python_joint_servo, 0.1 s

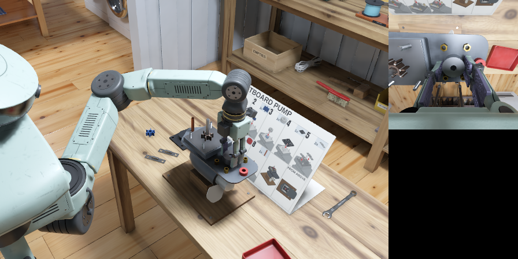R joints -46 107 78 98 71 99 -55, 715 -48 230, 0 0 -100, 0 -100 0, 45. Torso joints 616. Base. Camera 112 -639 1008, 48 61 -63, 79 -61 0
arm.servo_j([-0.810, 1.869, 1.358, 1.716, 1.238, 1.727, -0.963])
arm.gripper.move(0.045)
torso.move(0.616)
base.move(0.000, 0.000, 0.000)

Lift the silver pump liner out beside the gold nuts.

arm.servo_j([-0.814, 1.858, 1.369, 1.727, 1.249, 1.714, -0.966])
arm.gripper.move(0.035)
